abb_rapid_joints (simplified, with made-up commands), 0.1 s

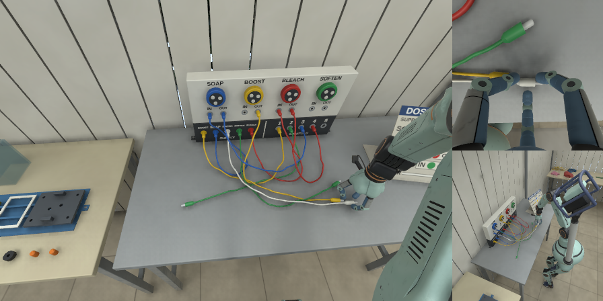R joints 36 30 114 9 31 79, 346 -271 26, 0 0 -100, -54 -84 0, 31, tips 0 -23 146, 20 12 146, -20 12 147. Torso joints 278. Base. Head -6 49. Camera 50 202 676, 66 -7 -75, -10 -99 0
MoveAbsJ [36.4,29.5,113.7,8.8,30.7,79.1], v10, fine, tool0;
g_MoveTo 30.5;
Set_thumb [0.0,-23.1,146.5];
Set_index [20.2,11.7,146.4];
Set_middle [-20.3,11.6,147.1];
Set_torso [278.0];
Set_base [0.0,0.0,0.0];
Set_head [-5.8,48.8];

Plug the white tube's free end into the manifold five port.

MoveAbsJ [36.3,30.6,113.7,9.1,29.5,80.3], v80, fine, tool0;
g_MoveTo 30.1;
Set_index [20.0,12.0,147.1];
Set_middle [-20.2,11.5,147.1];
